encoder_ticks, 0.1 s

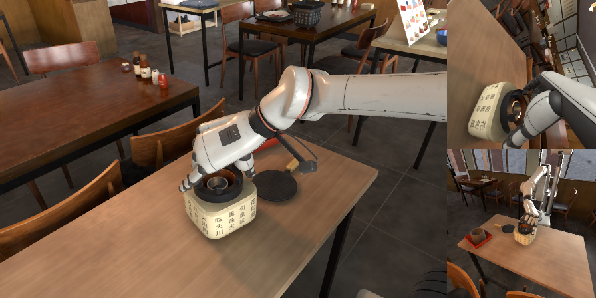R joints 16 -20 126 25 46 -108, 534 -55 121, 35 -30 -89, 67 75 0, 98, tips 21 -16 175, 22 146 177, 9 62 105, -14 57 94, -30 55 85. Torso joints 306. Camera 217 389 585, 46 -68 -57, -84 -54 -3
2231,1825,3485,2338,2570,821,98,21,-16,175,22,146,177,9,62,105,-14,57,94,-30,55,85,306

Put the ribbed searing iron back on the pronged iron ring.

2234,1821,3472,2322,2589,830,98,21,-15,176,22,149,177,9,62,105,-14,57,94,-30,55,85,306
